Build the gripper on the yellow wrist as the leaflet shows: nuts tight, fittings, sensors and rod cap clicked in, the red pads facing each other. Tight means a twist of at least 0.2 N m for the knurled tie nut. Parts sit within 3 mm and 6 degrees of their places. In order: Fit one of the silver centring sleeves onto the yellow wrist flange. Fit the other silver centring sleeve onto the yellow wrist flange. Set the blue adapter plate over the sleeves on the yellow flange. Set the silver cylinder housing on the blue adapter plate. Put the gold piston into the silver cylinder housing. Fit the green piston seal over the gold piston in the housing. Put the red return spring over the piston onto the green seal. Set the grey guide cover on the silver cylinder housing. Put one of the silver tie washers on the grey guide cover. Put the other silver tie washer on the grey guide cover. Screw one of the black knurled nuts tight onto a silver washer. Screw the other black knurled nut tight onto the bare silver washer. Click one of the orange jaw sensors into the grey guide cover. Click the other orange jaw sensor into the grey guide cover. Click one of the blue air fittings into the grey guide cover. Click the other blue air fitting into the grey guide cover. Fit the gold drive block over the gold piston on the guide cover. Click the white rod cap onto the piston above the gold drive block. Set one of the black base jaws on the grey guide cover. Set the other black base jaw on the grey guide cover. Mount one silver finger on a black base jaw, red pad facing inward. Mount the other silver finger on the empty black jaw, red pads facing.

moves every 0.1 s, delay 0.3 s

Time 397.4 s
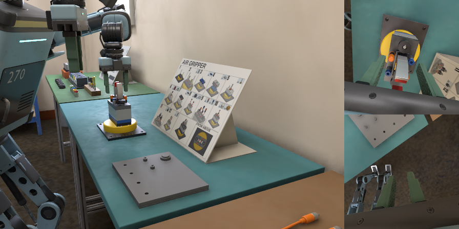C516 R449524411500600500510500401023e386488371 L446560530500600500590500544060e436487604

L500496500e498493500
L500487500e497491499
L496476500e494486502
L490466501
L483461501
L476465502
L476472502
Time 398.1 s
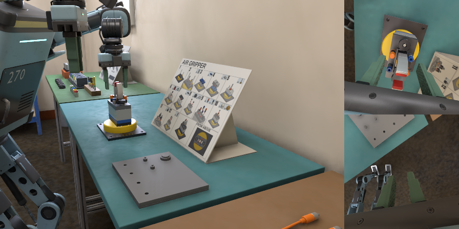C516 R449524411500600500510500401023e386488371 L445552530500600500590500544060e433481605

L482481502
L489489501
hold
hold
L500500500
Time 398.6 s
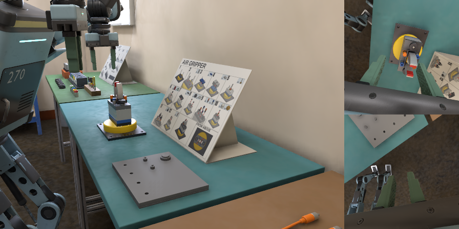C516 R448524411500600500510500401023e386488371 L434536531501600500590500544060e429474607

hold
hold
hold
hold
hold
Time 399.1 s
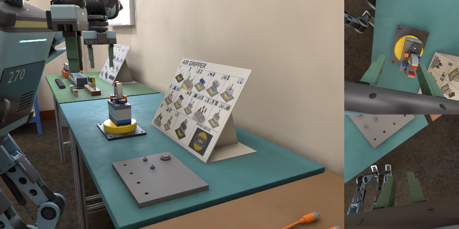C516 R449524411500600500510500401023e386488371 L434536531500600500590500544060e429474607

hold
hold
hold
hold
hold
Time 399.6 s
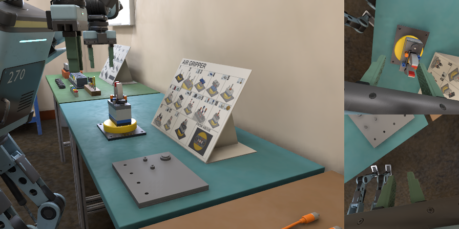C516 R449524411500600500510500401023e386488371 L434536531500600500590500544060e429474607

done
